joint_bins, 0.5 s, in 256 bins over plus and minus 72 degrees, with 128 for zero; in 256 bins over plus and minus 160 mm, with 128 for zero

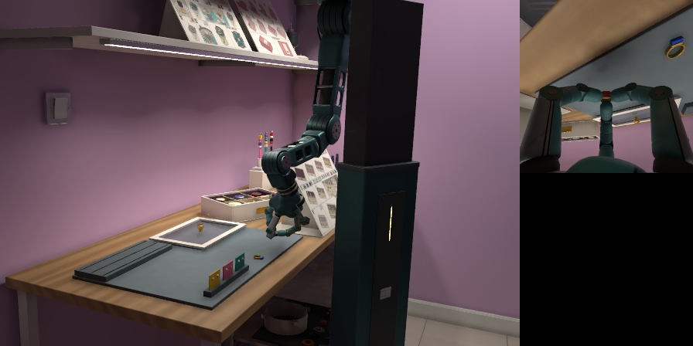R joints -107 3 77 8 -110 56, 52 246 51, 41 5 -91, 46 85 25, 11, tips 0 -16 136, 14 8 136, -9 5 134. Torso joints 840. Base. Camera -1090 1134 489, 80 -58 -17, -58 -81 2

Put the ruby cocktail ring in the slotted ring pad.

149 102 181 122 128 105 0 128 130 126 125 126 126 131 127 126 128 128 128 128
